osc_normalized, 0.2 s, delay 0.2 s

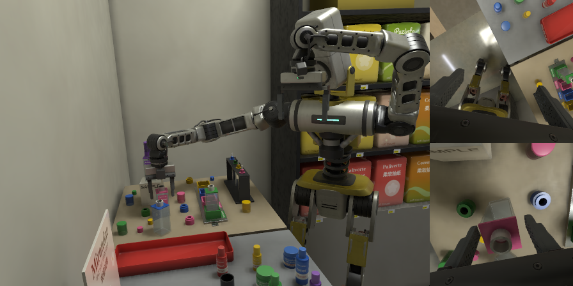R 408 -549 907, 0 0 -100, -71 71 0, 70. L 404 -9 1237, 0 0 -100, 0 -100 0, 110. Base. Camera 1290 244 1395, -83 -51 -24, -51 86 -5

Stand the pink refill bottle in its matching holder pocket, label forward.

[0.000, 0.000, 0.003, 0.000, 0.000, 0.000, 0.26, 0.000, 0.000, 0.000, 0.000, 0.000, 0.000, -1.00, 0.000, 0.000, 0.000]
